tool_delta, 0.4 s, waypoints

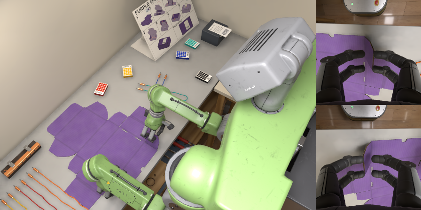R -29 1203 689, -12 98 -17, -55 -20 -81, 14, tips 18 -16 128, 18 14 129, -18 14 129, -18 -16 128. L -181 1204 467, 11 98 16, -55 19 -81, 15, tips 18 17 128, 18 -14 129, -18 -14 129, -18 17 128. Base. Camera 2043, 0 81 58, 100 0 0

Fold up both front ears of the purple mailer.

R500522510502500500501t500499501i500501500m500501500r500501502 L501477510498501500496t500498501i500501500m500501500r500496501 B500500500
